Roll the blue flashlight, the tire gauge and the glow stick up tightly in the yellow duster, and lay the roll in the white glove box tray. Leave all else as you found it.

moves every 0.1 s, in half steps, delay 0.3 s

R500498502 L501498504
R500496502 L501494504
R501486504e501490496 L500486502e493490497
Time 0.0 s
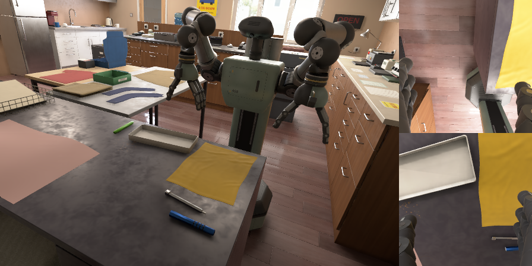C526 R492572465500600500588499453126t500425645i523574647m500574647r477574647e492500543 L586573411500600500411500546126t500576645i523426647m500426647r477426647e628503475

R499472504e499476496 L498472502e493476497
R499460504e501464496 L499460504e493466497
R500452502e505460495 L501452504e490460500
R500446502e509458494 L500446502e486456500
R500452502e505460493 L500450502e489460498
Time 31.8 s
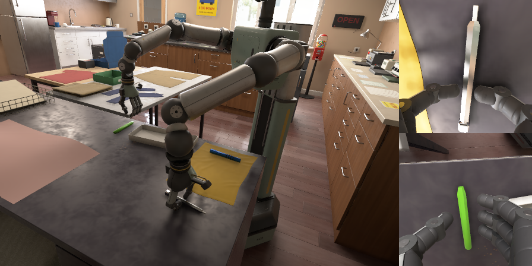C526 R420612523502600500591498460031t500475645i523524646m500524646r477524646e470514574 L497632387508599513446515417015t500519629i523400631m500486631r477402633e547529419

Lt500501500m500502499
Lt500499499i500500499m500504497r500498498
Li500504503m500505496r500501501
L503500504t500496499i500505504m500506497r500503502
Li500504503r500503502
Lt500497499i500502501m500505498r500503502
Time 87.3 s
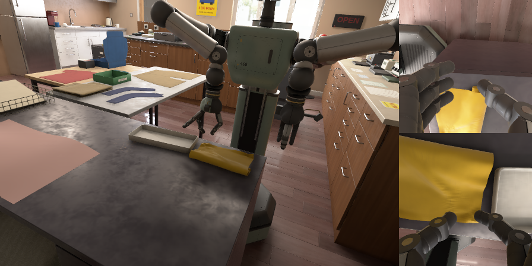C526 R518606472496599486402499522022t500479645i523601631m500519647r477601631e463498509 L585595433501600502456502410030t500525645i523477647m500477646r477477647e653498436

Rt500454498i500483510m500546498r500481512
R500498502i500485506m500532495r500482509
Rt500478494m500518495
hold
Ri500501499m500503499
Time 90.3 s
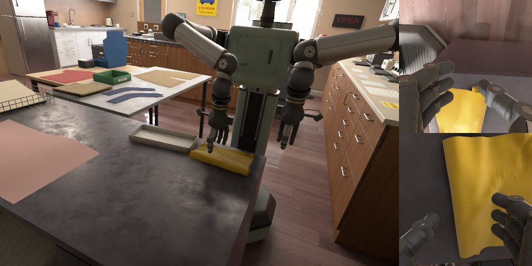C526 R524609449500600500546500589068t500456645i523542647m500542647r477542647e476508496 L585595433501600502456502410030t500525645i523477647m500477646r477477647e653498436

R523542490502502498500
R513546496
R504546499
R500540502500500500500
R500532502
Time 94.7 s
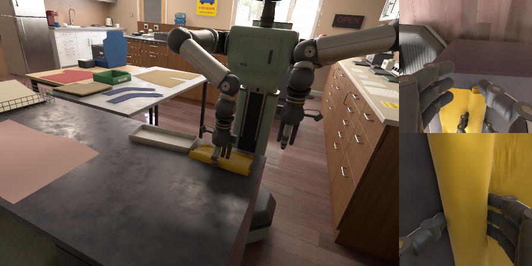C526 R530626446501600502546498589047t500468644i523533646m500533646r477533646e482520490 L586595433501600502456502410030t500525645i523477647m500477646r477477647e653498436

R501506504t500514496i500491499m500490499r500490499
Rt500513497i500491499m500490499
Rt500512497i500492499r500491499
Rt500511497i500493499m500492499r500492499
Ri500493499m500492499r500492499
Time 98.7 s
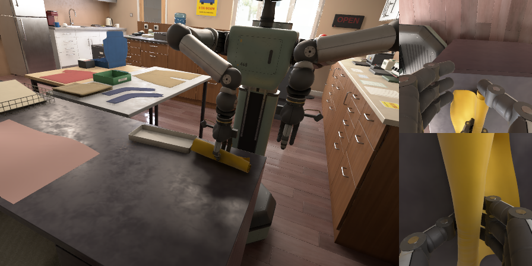C526 R530621446501600503546497589008t500488643i523515646m500514646r477514646e482517491 L585595433501600502456502410030t500525645i523477647m500477646r477477647e653498436

Rm500489496
Ri500489496r500489496
R498498502
hold
Rt500517491
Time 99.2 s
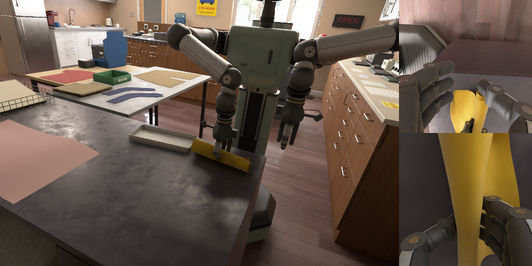C526 R530621446501600503546497589007t500489643i523515646m500514647r477514646e482517491 L585595433501600502456502410030t500525645i523477647m500477646r477477647e653498436

hold
hold
R500484502
R500466502
R498446502
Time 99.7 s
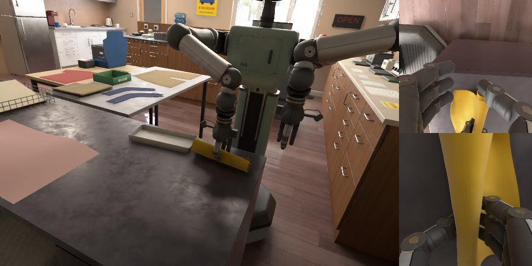C526 R530621446501600503546497589007t500489643i523515646m500514646r477514646e482517491 L585595433501600502456502410030t500525645i523477647m500477646r477477647e653498436

R498434502
R492428503
R485430507500498500500e491446518
R464444514e482440527
R441460526500496500500e465456536
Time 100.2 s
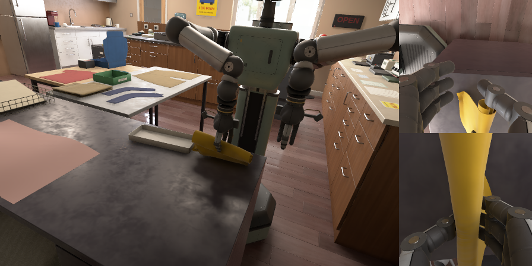C526 R530609446501600502546497589007t500489643i523515646m500514646r477514646e481511492 L585595433501600502456502410030t500525645i523477647m500477646r477477647e653498436

R424476533500494500500e449474545
R418490534500494500500e445486548
R416496534500494500500
R418496534500494500500
R418496534500496500500
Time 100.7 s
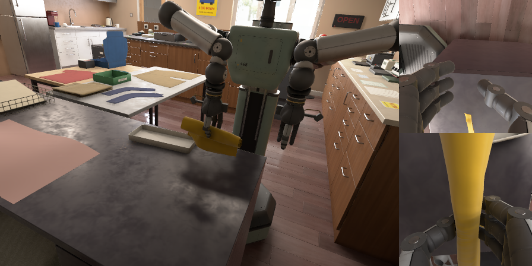C526 R516598451501600502543498590007t500489643i523515646m500514646r477514646e472498501 L585595433501600502456502410030t500525645i523477647m500477646r477477647e653498436

R418494534500496500500
R416496534500494502500
R416496534500494502500
R416494534500494500500e465496557
R418494534498494500500
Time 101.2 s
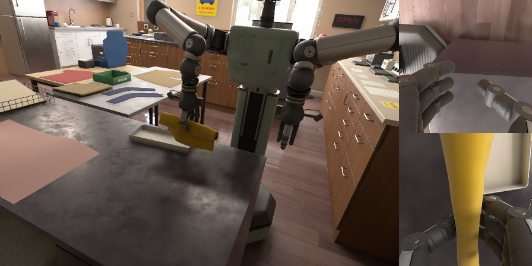C526 R493597460501600502539498592007t500489643i523515646m500514646r477514646e458497516 L585595433501600502456502410030t500525645i523477647m500477646r477477647e653498436

R420494533498494502500
R422496533500496502500
R439496526500496500500
R457498519
R479496510
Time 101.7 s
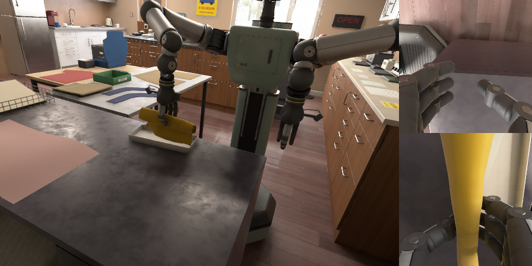C526 R471596469500600501533499594007t500489643i523515646m500514646r477514646e449497532 L585595433501600502456502410030t500525645i523477647m500477646r477477647e653498436

hold
R500498502
hold
hold
hold
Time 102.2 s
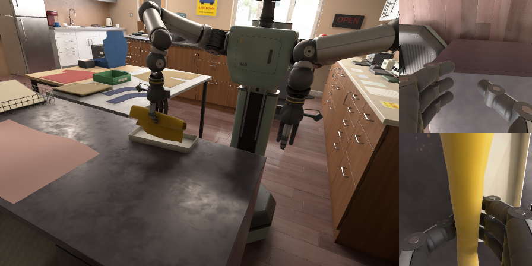C526 R463596472501600501532499595007t500489643i523515646m500514646r477514646e445498538 L585595433501600502456502410030t500525645i523477647m500477646r477477647e653498436

hold
R504496501
hold
hold
hold
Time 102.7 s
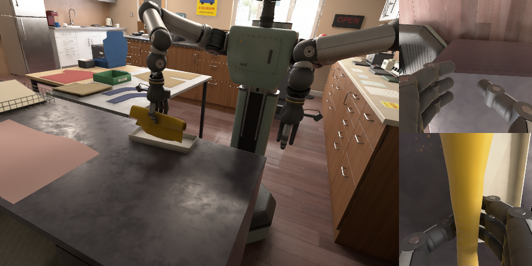C526 R463596472500600501532499595007t500489643i523515646m500514646r477514646e445498538 L585595433501600502456502410030t500525645i523477647m500477646r477477647e653498436

hold
hold
hold
hold
hold
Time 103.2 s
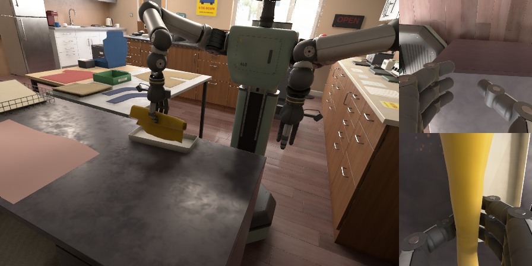C526 R463596472500600501532499595007t500489643i523515646m500514646r477514646e445498538 L585595433501600502456502410030t500525645i523477647m500477646r477477647e653498436

hold
hold
hold
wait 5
R503516506498498500500
R506532511
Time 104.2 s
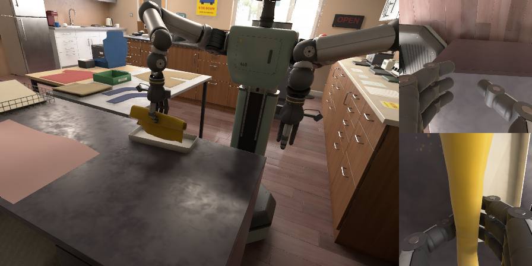C526 R463596472500600501532499595007t500489643i523515646m500514646r477514646e445498538 L585595433501600502456502410030t500525645i523477647m500477646r477477647e653498436

R507542519
R510542525500500500500
R511542533502500500500
R512536537504500499500
R512534538504500499500
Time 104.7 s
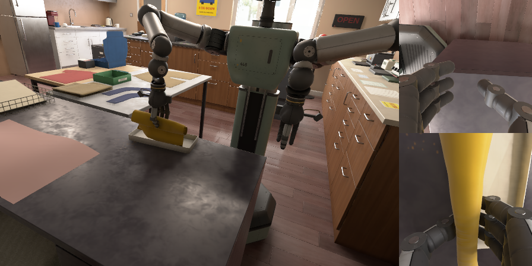C526 R464603474500600500531500595007t500489643i523515646m500514646r477514646e444501539 L585595433501600502456502410030t500525645i523477647m500477646r477477647e653498436

R514532538504500497500
R514534538504500497500
R512534538504500499500e493528507
R512530535504500499500e491534510
R510524525t500516492i500490496r500490496
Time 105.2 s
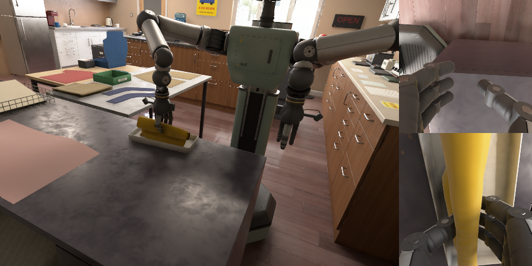C526 R467614484502600504531496595007t500489643i523514646m500514646r477514646e442507541 L585595433501600502456502410030t500525645i523477647m500477646r477477647e653498436

R503518508496500501500t500505497i500499499m500499499r500499499
R499514494488500504500t500483502i500516501m500516501r500516501
R498508488483500505500t500471502i500527500m500527500r500527500e493520519
R498504488481500507500t500465501i500526500m500525500r500525500e489524530
R496498488479500508500t500476500m500517499r500517499e491520532
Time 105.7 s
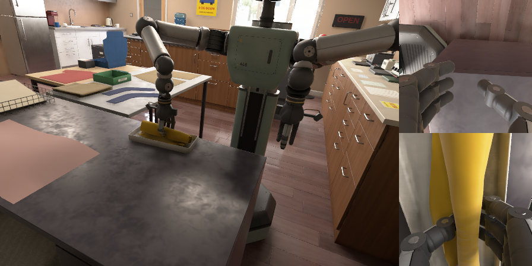C526 R469622489501600504531496595009t500489643i523516646m500515647r477515646e440514544 L585595433501600502456502410030t500525645i523477647m500477646r477477647e653498436

R496494488477500508500
R496492488479500506500i500502500
R498492490481500505500t500498500
R501492496485500505500
R502492500487500504500
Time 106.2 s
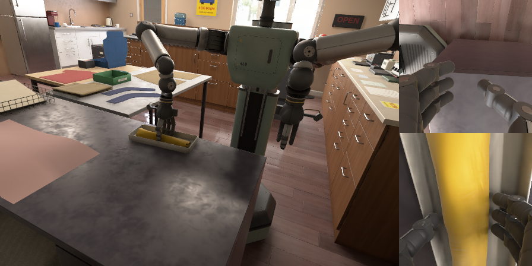C526 R468622485495599485531516594068t500456645i523543647m500542647r477542646e438518552 L585595433501600502456502410030t500525645i523477647m500477646r477477647e653498436

R500494502488500504500
R500496500490500504500
R499496494
R498496488498500500500
R498496486
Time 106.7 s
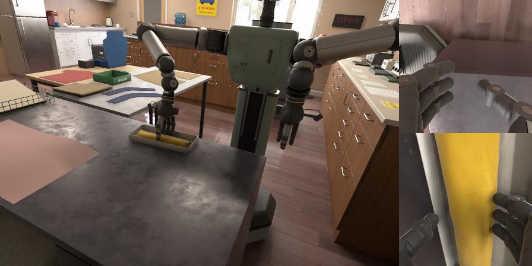C526 R467620484491596472530529591070t500455645i523543647m500543646r477543646e437520560 L585595433501600502456502410030t500525645i523477647m500477646r477477647e653498436

R496494487
R496492487
R496490487
R498490488
R498492490
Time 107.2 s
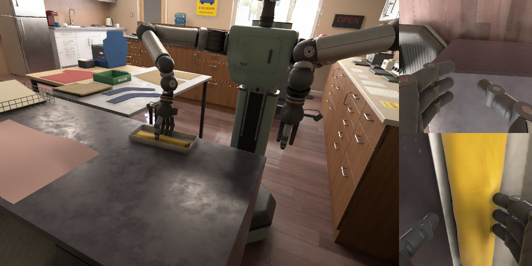C526 R466620480491595471530531590070t500455645i523543647m500543646r477543646e437520559 L585595433501600502456502410030t500525645i523477647m500477646r477477647e653498436

hold
hold
hold
R503484506
R506468511
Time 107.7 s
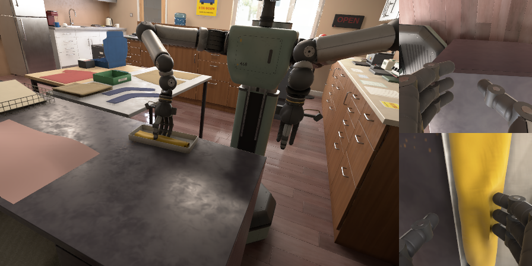C526 R465618478491595471530531590070t500455645i523543647m500543646r477543646e437519557 L585595433501600502456502410030t500525645i523477647m500477646r477477647e653498436

R507454517502500500500
R507442519506500499500
R508432521513500496500e504462499
R508424521519500495500e506454489
R508420521523500492500e511448482
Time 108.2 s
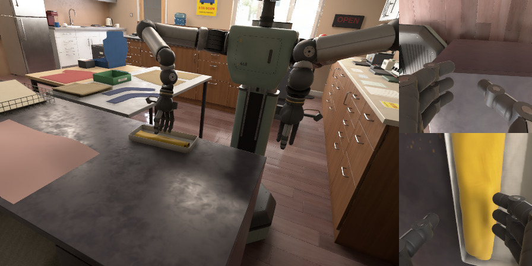C526 R466611480491595472530530591070t500455645i523543647m500543646r477543646e437517560 L585595433501600502456502410030t500525645i523477647m500477646r477477647e653498436

R507426519523500492500e514442477
R507440515519500495500e514450477
R504460512513500496500e513462482
R501482506
R500492502502500500500
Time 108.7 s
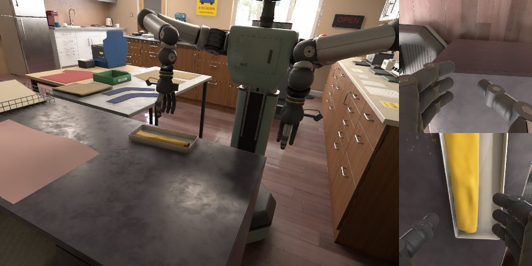C526 R468591486497599489531512594070t500455645i523543647m500543646r477543646e439505559 L585595433501600502456502410030t500525645i523477647m500477646r477477647e653498436

hold
hold
hold
hold
hold
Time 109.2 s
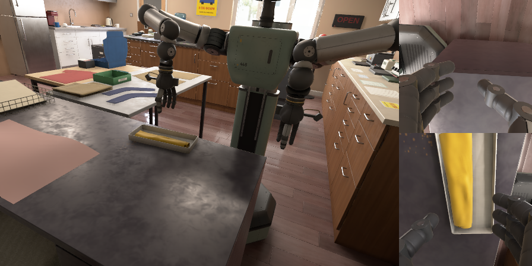C526 R468588487498600493531507595070t500455645i523543647m500543646r477543646e440500557 L585595433501600502456502410030t500525645i523477647m500477646r477477647e653498436

hold
hold
hold
hold
hold
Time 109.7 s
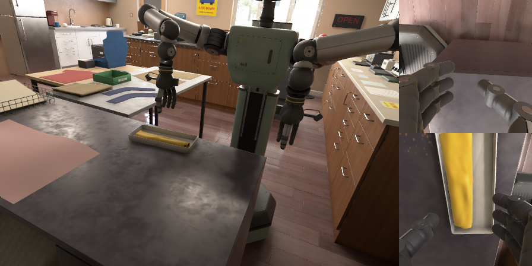C526 R468588487498600493531507595070t500455645i523543647m500543646r477543646e440500557 L585595433501600502456502410030t500525645i523477647m500477646r477477647e653498436

hold
hold
hold
hold
hold
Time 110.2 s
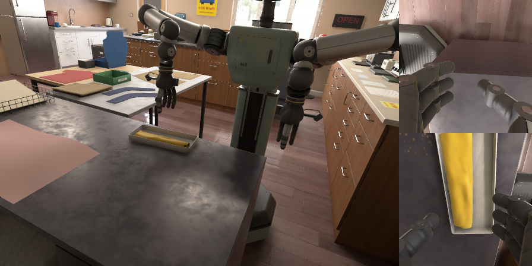C526 R468588487498600493531507595070t500455645i523543647m500543646r477543646e440500557 L585595433501600502456502410030t500525645i523477647m500477646r477477647e653498436

done
